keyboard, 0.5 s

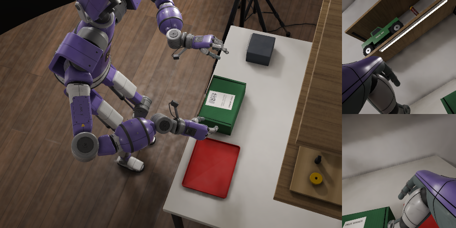R 24 1483 786, 47 67 58, 78 0 -63, 32, tips 15 14 124, 15 79 125, 6 44 74, -10 40 66. L 95 1481 1123, 78 58 -24, -55 82 17, 28, tips 15 -17 124, 15 -76 125, 6 -43 74, -10 -40 66. Base. Camera 1654, -8 87 49, 100 9 0

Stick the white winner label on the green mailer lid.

esc
